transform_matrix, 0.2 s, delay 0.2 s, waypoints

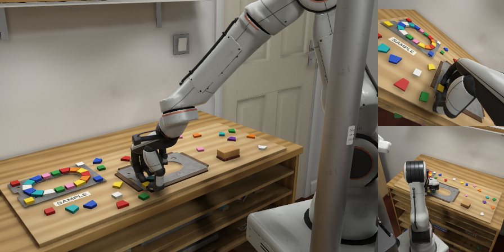R 437 361 15, 0 0 -100, 97 25 0, 14, tips 25 41 155, 25 92 156, 9 61 104, -14 57 92, -30 56 83. Base. Camera -536 608 550, 88 -34 -33, -36 -93 -1
matrix: -0.253 0.967 -0.003 0.437 0.967 0.253 -0.002 0.361 -0.001 -0.003 -1.000 0.015; gripper: 0.014; thumb: 0.025 0.041 0.155; index: 0.025 0.092 0.156; middle: 0.009 0.061 0.104; ring: -0.014 0.057 0.092; little: -0.030 0.056 0.083
base: 0.000 0.000 0.000

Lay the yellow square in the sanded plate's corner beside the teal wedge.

matrix: -0.252 0.968 -0.002 0.434 0.968 0.252 0.000 0.372 0.001 -0.002 -1.000 0.038; index: 0.025 0.092 0.157; middle: 0.008 0.062 0.105; ring: -0.014 0.057 0.093
